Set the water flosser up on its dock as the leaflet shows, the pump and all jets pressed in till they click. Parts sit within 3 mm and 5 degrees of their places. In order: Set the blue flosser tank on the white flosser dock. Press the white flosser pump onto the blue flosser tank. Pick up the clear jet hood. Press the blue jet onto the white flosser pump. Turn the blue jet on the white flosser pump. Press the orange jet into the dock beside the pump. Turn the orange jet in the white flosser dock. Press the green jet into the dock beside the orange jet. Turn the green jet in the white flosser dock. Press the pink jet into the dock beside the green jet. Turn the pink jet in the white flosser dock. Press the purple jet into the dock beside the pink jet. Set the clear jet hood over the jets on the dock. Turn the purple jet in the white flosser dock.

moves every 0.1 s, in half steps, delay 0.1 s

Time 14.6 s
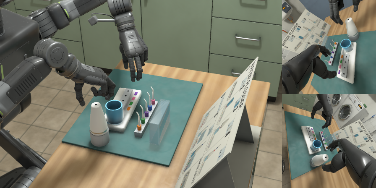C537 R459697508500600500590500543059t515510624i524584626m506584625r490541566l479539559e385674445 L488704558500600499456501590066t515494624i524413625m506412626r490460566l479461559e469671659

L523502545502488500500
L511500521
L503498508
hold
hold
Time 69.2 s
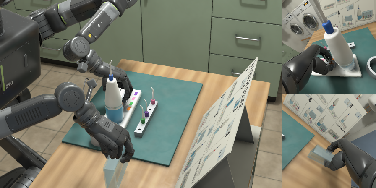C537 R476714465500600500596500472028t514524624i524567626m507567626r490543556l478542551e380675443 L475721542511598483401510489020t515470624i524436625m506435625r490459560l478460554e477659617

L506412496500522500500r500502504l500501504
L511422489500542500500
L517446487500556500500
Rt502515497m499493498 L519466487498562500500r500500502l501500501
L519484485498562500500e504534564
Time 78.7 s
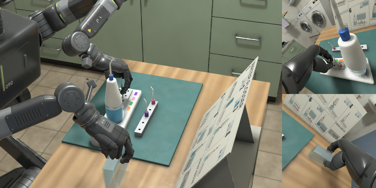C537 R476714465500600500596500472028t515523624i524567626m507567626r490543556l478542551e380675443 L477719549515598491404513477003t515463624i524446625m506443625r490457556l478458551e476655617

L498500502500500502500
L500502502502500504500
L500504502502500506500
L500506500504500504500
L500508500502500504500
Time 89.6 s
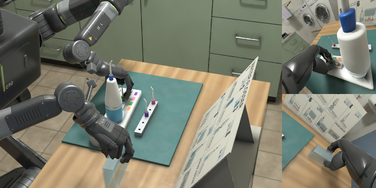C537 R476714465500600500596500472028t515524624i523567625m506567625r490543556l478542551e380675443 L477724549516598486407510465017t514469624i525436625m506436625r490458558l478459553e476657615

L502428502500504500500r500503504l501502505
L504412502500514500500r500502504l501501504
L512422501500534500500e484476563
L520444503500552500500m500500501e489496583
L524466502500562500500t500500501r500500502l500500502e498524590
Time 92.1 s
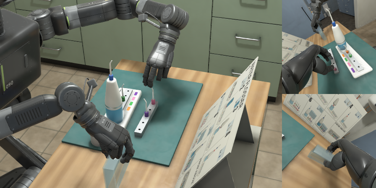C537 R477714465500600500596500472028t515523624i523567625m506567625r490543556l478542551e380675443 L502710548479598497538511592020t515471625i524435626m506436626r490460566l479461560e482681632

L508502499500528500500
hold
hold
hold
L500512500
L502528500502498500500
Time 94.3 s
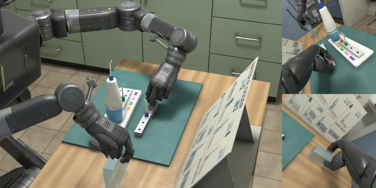C537 R476714465500600500596500472028t515523624i523567625m506567625r490543556l478542551e379675443 L504728547479598501549510587007t515465625i524443626m506442627r490460566l479461560e483689628

Lt501489496i499505498m500505497r500500499l500500499
Lt502480492i498508496m500509494r500500497l501500497
Lt503475489i497511495m499512493
Lt502477490m499512494r500500497
L498486502r500500497l501500497
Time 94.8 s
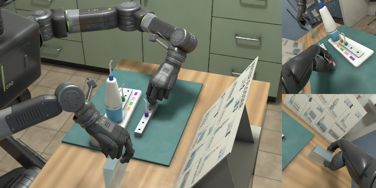C537 R477714465500600500596500472028t515523624i523567625m506567625r490543556l478542551e380675443 L504728547479598501549510587004t515462624i524444625m506443626r490460563l479461557e483689628

L498466502t502479491
L501440512500494500500r500500497
L504420534500486500500r500500497l500500498
L509428570500470500500e483468575
L513460605500456500500r500499497l500500498e466482620
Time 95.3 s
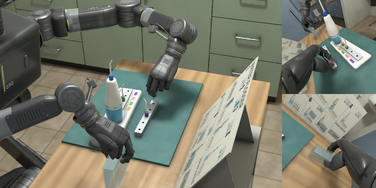C537 R476714465500600500596500472028t515523624i523567625m506567625r490543556l478542551e379675443 L505717551479598499543510590004t515462624i524444625m506443626r490460559l479461554e481684634

L512490619500444500500
L505504604500438500500
L495502571500436500500r499499499l500499499
L485502541500436498500
L475502518500436498500
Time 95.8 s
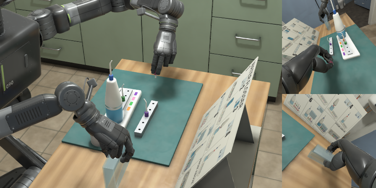C537 R477713465500600500596500472028t515523624i523567625m506567625r490543556l478542551e380675443 L506715574482598489495510599004t515462624i524444625m506443626r490459557l479460552e468685664

L470502504500436498500r500498499l500499499
L468502496500436498500
L465502490500436498500
L463502482500436498500e487488513
L461502479500436498500e498486500
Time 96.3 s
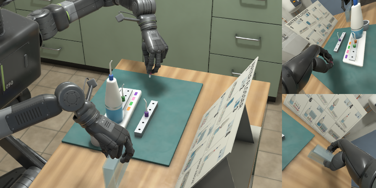C537 R477714465500600500596500472028t515523624i523567625m506567625r490543556l478542551e380675443 L500716574492598482445510583004t515462624i524444625m506443626r490457556l478459551e460684674

L460502475502434498500e515482483
L460500471502434498500
L460502467502436498500
L460500465500434498500
L460500465500434498500
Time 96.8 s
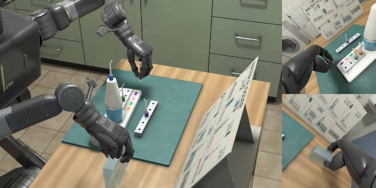C537 R477714465500600500596500472028t515523624i523567625m506567625r490543556l478542551e380675443 L491717567503598482410511542004t515462624i524444625m506443626r490457556l478459551e468679664

L457502463502434498500e560454374
L457502463504436498500
L459502463504440498500e541456355
L466502470504450500500e522456378
L474502478502462500500e504452410
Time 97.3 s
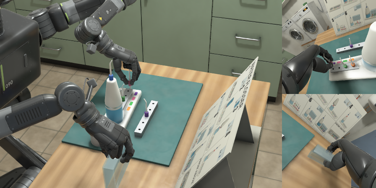C537 R476714465500600500596500472028t515523624i523567625m506567625r490543556l478542551e380675443 L481718558514598487401513491004t515462624i524444625m506443626r490457556l478459551e479668633

L485498489502476500500e496462444
L492500497e498482476
Lm499513493
Rt500514497i500493498
hold
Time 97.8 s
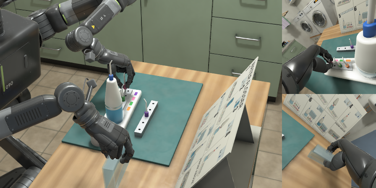C537 R476714465500600500596500472028t515523624i524567625m506567625r490543556l478542551e380675443 L479718556515598491403513477004t515462624i524444625m506443626r490457556l478459551e478663626

hold
L498502502498498500500
L498504504496498500500e499494508
L498506504494500500500e495488510
L498506504e495488508
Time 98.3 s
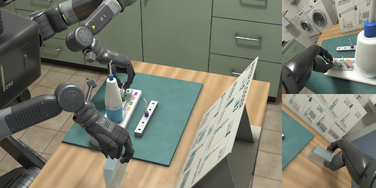C537 R476714465500600500596500472028t514523624i524566625m506567625r490543556l478542551e380675443 L479719556515598489404512476004t515462624i524444625m506443625r490457556l478459551e478662627

L498508502e500496506
Rt502515497 L498508502
L498508500
L498510500
L498510502
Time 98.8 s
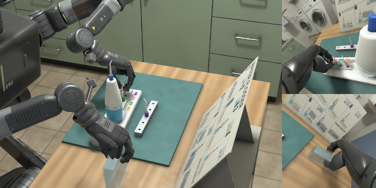C537 R476714465500600500596500472028t515523624i524566625m506567625r490543556l478542551e380675443 L479721556515598488403512477004t515462624i524444625m506443625r490457556l478459551e478662627

L498510502498500500500
L498510502
L498510502
L498510502
L498514502
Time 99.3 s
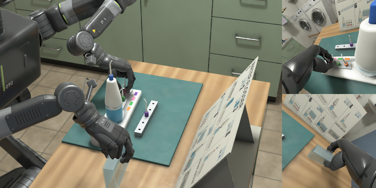C537 R476714465500600500596500472028t515523624i524566625m506567625r490543556l478542551e380675443 L479724556515598487404512476003t515462624i524444625m506443625r490457556l478459551e479664627

L498516502
L498512502
L498514502
L498518502
L498520502
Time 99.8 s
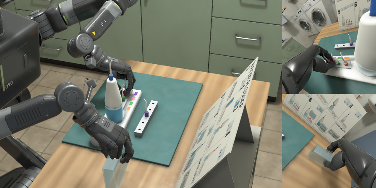C537 R476714465500600500596500472028t515523624i524566625m506567625r490543556l478542551e380675443 L479726556516598486404512476003t515462624i524444625m506443625r490457556l478459551e479665626

L498520502
L498522502
L500498502500500500500
L500498502500500502500t502478491m500512495
hold
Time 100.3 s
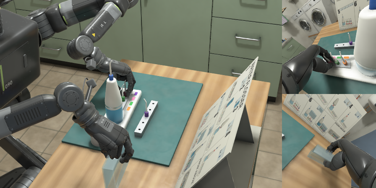C537 R476714465500600500596500472028t515523624i524566625m506567625r490543556l478542551e380675443 L479726556516598487404512476003t515462624i524444625m506443625r490457556l478459551e479666626

hold
hold
hold
L498498502
hold
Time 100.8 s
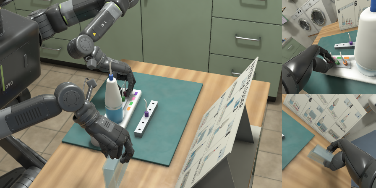C537 R476714465500600500596500472028t515523624i524566625m506567625r490543556l478542551e380675443 L479726556515598487404512476004t515462624i524444625m507442626r490457556l478459551e479666626

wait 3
Lt501488496i499506498m499507497
Lt500499500i500501500m500501500
Lt500501500i500499500m500499500
Lt500501500i499498500m500498500
Lt500502500i499498500m500498500
Lt500502500i500497500m500497500
Rt503515496 Lt500506500i500494500m500494500r500501502l500501502
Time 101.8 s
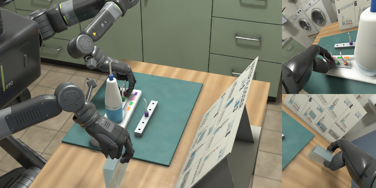C537 R476714465500600500596500472028t515523624i524566625m506567625r490543556l478542551e380675443 L479726556515598486404512476010t515465624i524440626m507439626r490457556l478459551e479666626

Lr500502506l501502505
Lm499498500r500501504
Li500499500r500503504
L500498500500502500500m500501499r500502504l500500502
L500500502500510500500
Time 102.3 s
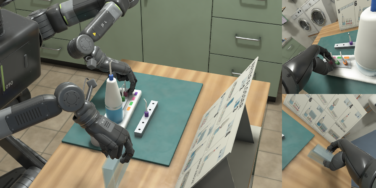C537 R476714465500600500596500472028t517523624i524567625m506566625r490543556l478542551e380675443 L479726556515598486403512477020t515470624i524435626m506436626r490461562l479461556e479666626

Rt500515497i498492498 L498500502500518502500l500500502
L498498504498526502500r500500502
L500494504498534502500l500500502
L500494504496538500500r500499501
L500496504498540500500r500499501
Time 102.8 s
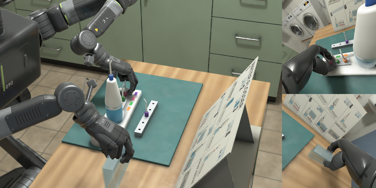C537 R476714465500600500596500472028t516523624i523567625m506566625r490543556l478542551e380675443 L479726556510598483401510500020t515470624i524435626m507436625r490461565l478461559e478668637

L500498502498538500500l501500501
L500498502500538500500e484512557
L500498502498540500500
L500498502498540500500
L500498502500540500500
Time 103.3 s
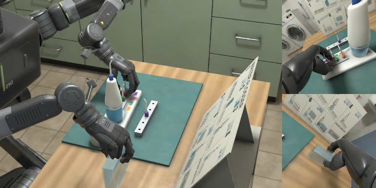C537 R476714465500600500596500472028t516523624i523567625m506566625r490543556l478542551e380675443 L479726556504598480406510533020t515470624i524435626m507436625r490460566l479461560e474672651

L500498502500538500500
L500498502500536500500
L500498502498530500500
L498498500498524500500
L498498500500516500500
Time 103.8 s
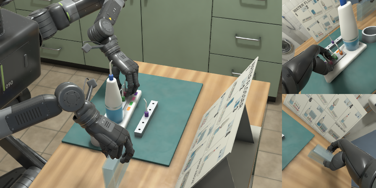C537 R476714465500600500596500472028t516523624i523567625m506566625r490543556l478542551e380675443 L479726557498598479419510557020t515470624i524435626m507436625r490460566l479461560e470676660

hold
hold
Rt499515496i500493498
hold
Lt500498500i500503500m500502500
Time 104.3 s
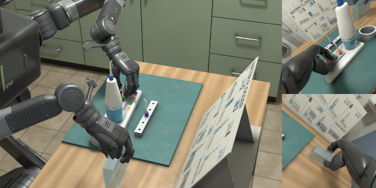C537 R476714465500600500596500472028t515523624i524566625m506567625r490543556l478542551e380675443 L479726557497598480421510560020t515470624i524435626m507436625r490460566l479461560e469676660

Lt500495500i500506500m500504500
Lm500504500
Lt500496500i500506500m500505500
Rt502515497 Lt500496500i500506500m500505500
Lt500496500i500506500m499500500
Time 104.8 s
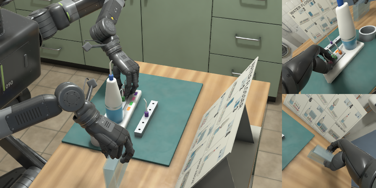C537 R477714465500600500596500472028t514523624i524566625m506567625r490543556l478542551e380675443 L479726557497598480421510560008t515465624i524443626m507441626r490460566l479461560e469676660

Lt500499500i499503499m499501500
Lt500494498i498504498m499504498r500500499l500500499
Lt501490496i498506497m500507497r500500497l500500497
Lt501490496
Lr500500497l501500497
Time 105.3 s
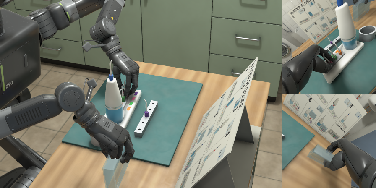C537 R476714465500600500596500472028t515523624i524566625m506567625r490543556l478542551e380675443 L479726556497598480421510560005t515463624i524445625m506442625r490460564l479461557e470676660

L498496502500494500500r500500497l501499498e502492498
L498496502500486500500r500500497l501499498e505490490
L498498500500478500500r500500497l500500498
L496498500500470500500
L496498500500464500500r500499497l500500498
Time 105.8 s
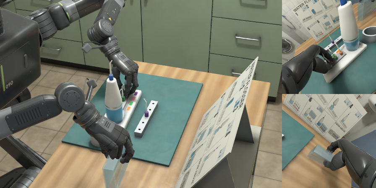C537 R476714465500600500596500472028t515523624i524566625m506567625r490543556l478542551e380675443 L479726556500598479413510549005t515463624i524445625m506442625r490460560l479460554e471674657

L496498500500460500500
L496498500500460500500e521480449
L496498500500460500500r499499498l500499499
L496498500500460500500
L496498500500460500500
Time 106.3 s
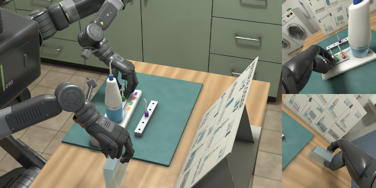C537 R476714465500600500596500472028t515523624i524566625m506567625r490543556l478542551e380675443 L479726556507598480402510517005t514463624i524445625m506442625r490459557l478459552e476670645

L496498500502460500500r500498499l500499499e516482437
L498498500502460500500
L496498500500462500500
L496498500500466500500
L498498502500472500500
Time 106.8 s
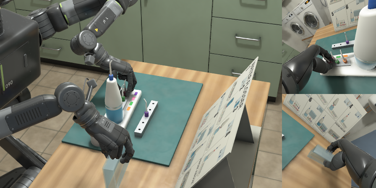C537 R476714465500600500596500472028t515523624i524566625m506567625r490543556l478542551e380675443 L479726556512598483402510484005t514463624i524445625m506441625r490457556l478458551e479667631

L498498502500480500500e502490468
L498498502500488500500
hold
L498498502
hold
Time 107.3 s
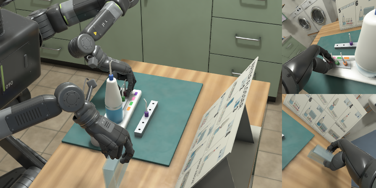C537 R476714465500600500596500472028t515523624i524566625m506567625r490543556l478542551e380675443 L479726556514598485404510475005t514463624i524445625m506442625r490457556l478458551e479666627

hold
L498498502500496500500t502490497m499507497
L498500502500492500500t503489497
L498500500500490500500
L498500502500492500500i498506498e495488484
L498500502500494500500t502488496i498507498m500508497
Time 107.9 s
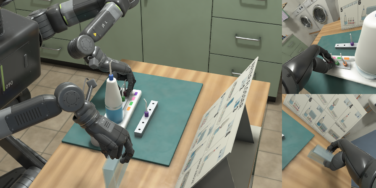C537 R476714465500600500596500472028t515523624i524566625m506567625r490543556l478542551e380675443 L479726556515598485405510470004t515463624i524445625m506442625r490457556l478458551e479665625

Lt502486495i498508497m500508496
Lt502484494i498509496m500509496
Rt503515497
hold
L498498502t501492497i499504498m500505498
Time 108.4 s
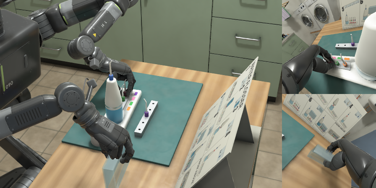C537 R476714465500600500596500472028t516523624i524567625m506566625r490543556l478542551e380675443 L479726556515598486406510468004t515462624i524445625m506442625r490457556l478458551e479664624

Lt500501500i500500501m500501500
L498496502i500499500m500499500
Lt500502500i500499500m500498500
Rt500515496 L498496502t500502500i500498499m500498499
L498494502t500503500i499497500m500498500
L498484502t500505500i500492500m500494500r500502504l501502502e494484502
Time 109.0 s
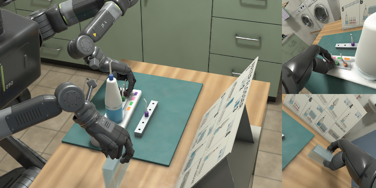C537 R476714465500600500596500472028t516523624i524567625m506566625r490543556l478542551e380675443 L479726556515598486406510469010t515465624i524442625m506439625r490457556l478458551e479664624

L498470502i500492499m500496500r500501503l501502503e486464505
L500446500i500495499m500498500r500502507l501502506e481452511
L502420500500504500500i500499500e475452520
L508410499500516500500t500501501r500500504l500501503e477464542
L520416497500536500500r500500502l500500502e480484565
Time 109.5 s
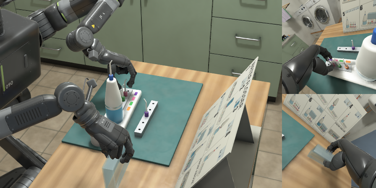C537 R476714465500600500596500472028t516523624i524567625m506567625r490543556l478542551e380675443 L479714556515598486405510470020t515470624i524435625m506436625r490459563l479461557e474654629

L530440496500552500500r500500502l500500502e485506581
L536462496500562500500e493536583
L536484496500564500500e499556576
L536498494498562500500r500501501e497556572
L536502492498562498500
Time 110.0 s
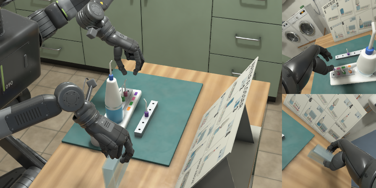C537 R476714465500600500596500472028t516523624i524567625m506567625r490543556l478542551e380675443 L487704554506598481402509516020t515471625i524435625m506436625r490459565l479461559e472662647

L529504488498562498500
L525506486500564500500
L523506482498564500500
L521508481498562500500
L517508477498562500500
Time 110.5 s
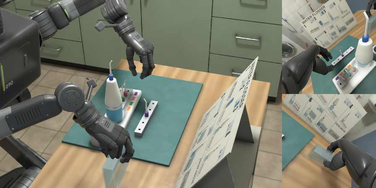C537 R476714465500600500596500472028t516523624i524567625m506567625r490543556l478542551e380675443 L494705551496598480424510564020t515471625i524435625m506436625r490460566l479461559e472671655

L514506475500562500500
L510506473500562500500e518518473
L508506471498564500500e522518463
L508506469498564500500
L506506470500564498500
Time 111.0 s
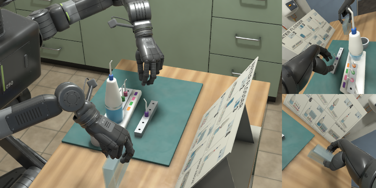C537 R477714465500600500596500472028t516523624i524567625m506567625r490543556l478542551e380675443 L497707544485598485467510594020t515471625i524435625m506436625r490460566l479461559e476676647

L504506468500562498500
Rt499515497 L502506468500564500500
L500506466498564500500
L500506466498560500500e518512407
L498506468500558500500e512504403
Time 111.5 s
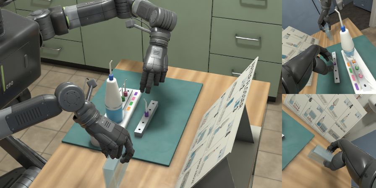C537 R477714465500600500596500472028t515523624i524567625m506567625r490543556l478542551e380675443 L498709536480598494519510598020t515471625i524435625m506436625r490460566l479461559e482681628

L498504472500548498500
L497504480500536498500
L499500488500522500500
hold
Rt502515496m500492497
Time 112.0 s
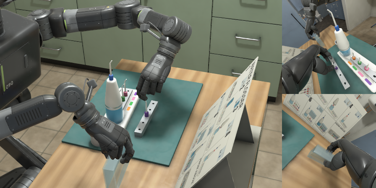C537 R476714465500600500596500472028t514523624i524566625m506567625r490543556l478542551e379675443 L498710531479598500549510586020t515471625i524435625m506436625r490460566l479461559e483682614

L498498502500500498500
hold
L498500502
L500512502500500500500
L500526502500502500500
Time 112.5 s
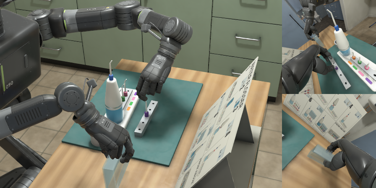C537 R476714465500600500596500472028t515523624i524567625m507567625r490543556l478542551e379675443 L498710531479598501550510586020t515471625i524435625m506436625r490460566l479461559e483682614

L500544502
L498554502
L498560502
L498556502e500524504
L498544502
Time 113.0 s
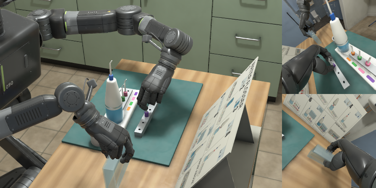C537 R476714465500600500596500472028t515523624i524567625m507567625r490543556l478542551e379675443 L498723531479598501551510586020t515471625i524435625m506436625r490460566l479461559e483689615

L498530502
L498516502
hold
hold
Lt500496499i500502500m500502500
